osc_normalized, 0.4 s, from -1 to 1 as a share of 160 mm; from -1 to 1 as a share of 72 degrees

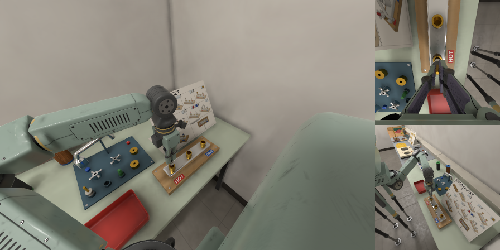R 490 -211 127, 0 0 -100, -100 0 0, 6. Base. Camera 219 -58 535, 57 -53 -63, -68 -74 0

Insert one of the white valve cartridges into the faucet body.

[-0.002, 0.006, -0.102, 0.000, 0.000, 0.000, 1.00, 0.000, 0.000, 0.000]
